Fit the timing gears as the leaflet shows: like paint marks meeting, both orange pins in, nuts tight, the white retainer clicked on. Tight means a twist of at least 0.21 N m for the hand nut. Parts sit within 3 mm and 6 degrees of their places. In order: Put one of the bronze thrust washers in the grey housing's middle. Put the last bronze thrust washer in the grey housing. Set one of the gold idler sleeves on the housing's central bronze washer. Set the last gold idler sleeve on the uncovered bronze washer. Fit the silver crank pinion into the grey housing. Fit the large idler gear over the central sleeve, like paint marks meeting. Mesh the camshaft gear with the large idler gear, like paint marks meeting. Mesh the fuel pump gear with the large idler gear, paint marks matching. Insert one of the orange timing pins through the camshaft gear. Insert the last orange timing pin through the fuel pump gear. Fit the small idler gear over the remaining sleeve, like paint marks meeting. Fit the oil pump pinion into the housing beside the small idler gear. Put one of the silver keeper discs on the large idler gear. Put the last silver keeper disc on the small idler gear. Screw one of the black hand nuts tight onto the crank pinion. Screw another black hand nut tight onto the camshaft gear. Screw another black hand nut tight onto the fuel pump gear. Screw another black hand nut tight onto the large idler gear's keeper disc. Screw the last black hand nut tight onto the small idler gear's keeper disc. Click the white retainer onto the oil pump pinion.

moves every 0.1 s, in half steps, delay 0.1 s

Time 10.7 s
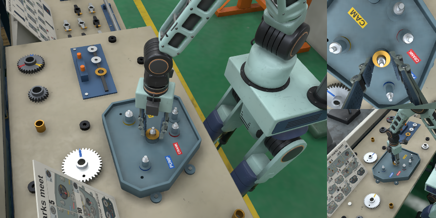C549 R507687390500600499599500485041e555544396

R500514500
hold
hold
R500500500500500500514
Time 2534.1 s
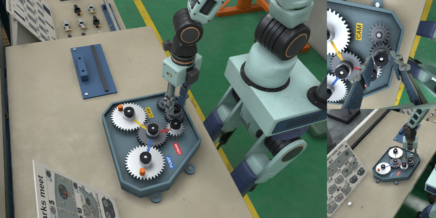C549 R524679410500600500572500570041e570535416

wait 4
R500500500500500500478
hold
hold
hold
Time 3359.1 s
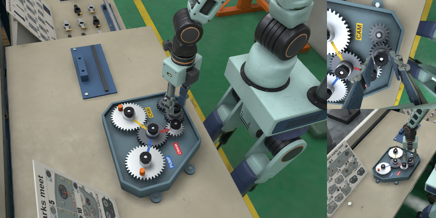C549 R524679410500600500572500570040e570535416

hold
hold
hold
hold
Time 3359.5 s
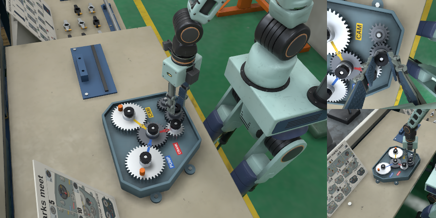C549 R524679410500600500572500570032e570535416

hold
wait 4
R500500500500500500515
R500500500500500500509
hold
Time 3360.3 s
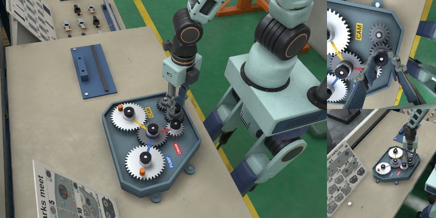C549 R524679410500600500572500570033e570535416

hold
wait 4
R500500500500500500478
hold
hold
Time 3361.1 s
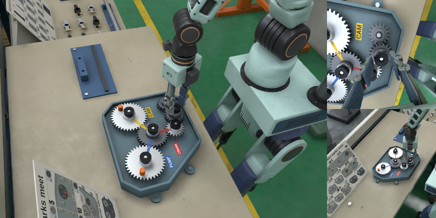C549 R524679410500600500572500570038e570535416

hold
hold
hold
hold
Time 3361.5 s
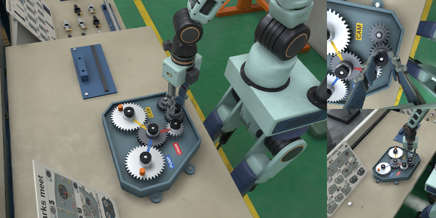C549 R524679410500600500572500570031e570535416

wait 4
R500500500500500500515
R500500500500500500509
hold
hold
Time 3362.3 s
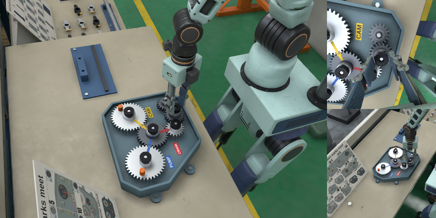C549 R524679410500600500572500570041e570535416

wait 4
R500500500500500500478
hold
hold
hold
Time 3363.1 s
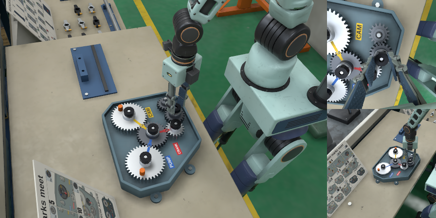C549 R524679410500600500572500570032e570535416

hold
hold
hold
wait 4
R500500500500500500515
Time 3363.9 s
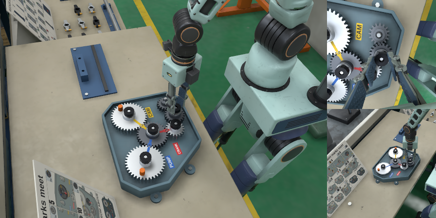C549 R524679410500600500572500570031e570535416

R500500500500500500509
hold
hold
hold
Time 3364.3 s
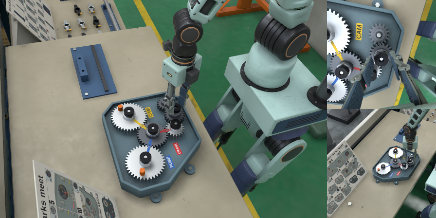C549 R524679410500600500572500570040e570535416

hold
hold
hold
R500500500500500500478
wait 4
